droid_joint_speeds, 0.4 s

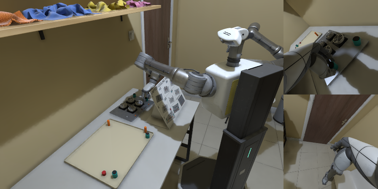R joints -14 84 52 128 90 -91 31, 426 -523 362, 0 0 -100, 100 0 0, 104, tips 9 -10 133, 25 112 135, 7 113 135, -11 113 131. L joints 93 40 -114 76 -87 88 -28, 621 251 40, 0 0 -100, 21 -98 0, 24, tips 15 -29 134, 26 -69 135, 7 -70 135, -11 -46 60. Torso joints 667. Base. Camera -539 856 819, 78 -38 -49, -46 -89 -5

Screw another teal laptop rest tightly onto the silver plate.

[-0.01, -0.02, -0.01, 0.02, -0.02, 0.01, 0.00, 0.00, 0.000, 0.000, 0.000, 0.000, 0.000, 0.000, 0.000, 0.000, 0.000, 0.000, 0.000, 0.000, -0.29, -0.09, 0.17, -0.79, 0.84, 0.40, 1.01, 0.69, -0.002, 0.006, 0.000, 0.000, -0.009, 0.000, 0.000, -0.007, 0.000, 0.000, 0.001, 0.011, 0.012, 0.000, 0.000, 0.000]
